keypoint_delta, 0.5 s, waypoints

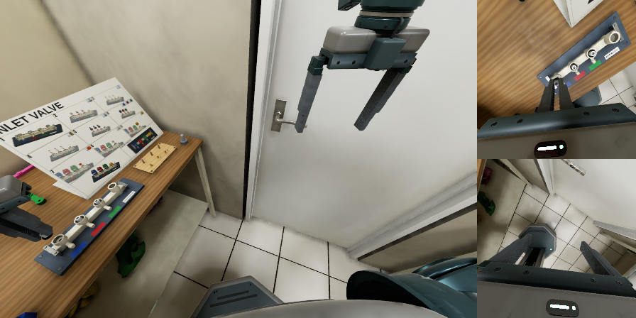R 204 199 300, 0 100 0, 100 0 6, 128. L -501 419 147, -1 100 0, 77 0 64, 11. Base. Camera 514, 0 72 70, 100 0 0

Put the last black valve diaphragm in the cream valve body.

R500500500 L503515500499500497506500503 B500500500
